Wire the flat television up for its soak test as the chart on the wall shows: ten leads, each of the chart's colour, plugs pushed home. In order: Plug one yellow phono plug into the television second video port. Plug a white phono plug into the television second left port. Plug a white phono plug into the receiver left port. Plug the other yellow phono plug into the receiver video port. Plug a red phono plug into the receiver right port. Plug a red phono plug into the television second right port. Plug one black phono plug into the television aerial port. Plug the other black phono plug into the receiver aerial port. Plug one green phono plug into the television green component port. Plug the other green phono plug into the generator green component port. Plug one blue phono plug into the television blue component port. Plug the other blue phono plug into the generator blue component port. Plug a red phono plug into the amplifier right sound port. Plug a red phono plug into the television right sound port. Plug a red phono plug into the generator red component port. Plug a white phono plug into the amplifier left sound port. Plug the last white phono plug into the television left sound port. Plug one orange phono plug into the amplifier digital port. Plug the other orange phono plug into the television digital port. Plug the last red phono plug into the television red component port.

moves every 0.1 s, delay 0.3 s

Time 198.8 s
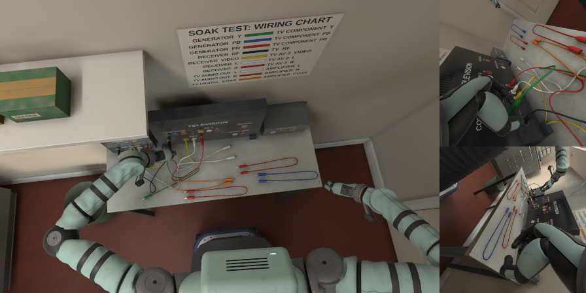C574 R606771295507591540402500519008t515524590i515554592m505536562e641682223 L448766324491593536403499477002t515471590i515452592m506462553e386715247

L498502509500500500500
hold
L500498499t501494497i502507496
Lt500496499i501505498
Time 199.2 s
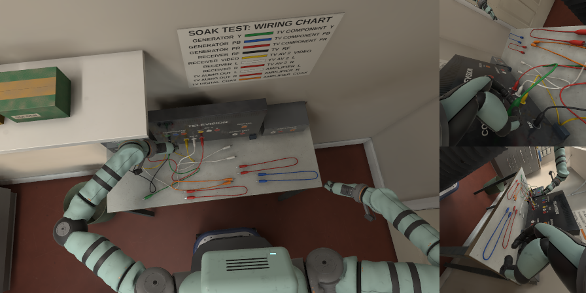C574 R606771295507591540402500519008t515524590i515554592m505536562e641682223 L449766332496593537400500490002t515471590i515452592m506462553e390719253

Lt500497499i501504498
Lm500501501
L500500501
L499501504
